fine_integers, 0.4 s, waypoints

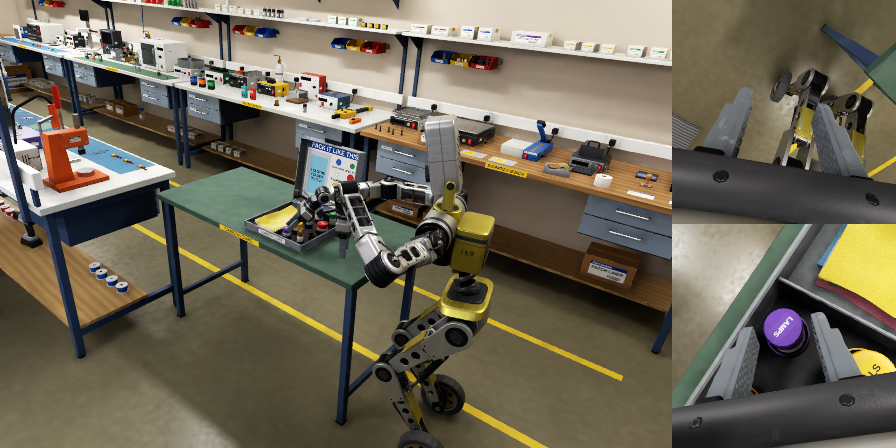R 709 -32 69, 60 33 -73, 49 -87 0, 45. L 291 339 251, 0 0 -100, 26 -97 0, 51. Base. Camera -231 1607 1019, 36 -82 -44, -90 -42 5
70934,-3235,6947,-26684,-7024,-10643,4537,29070,33928,25127,-31118,-4113,16,5051,0,0,0

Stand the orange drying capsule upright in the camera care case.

59374,-9317,12857,-26938,-7047,-10264,4537,29060,33924,25134,-31115,-4114,12,5051,-1,1,0
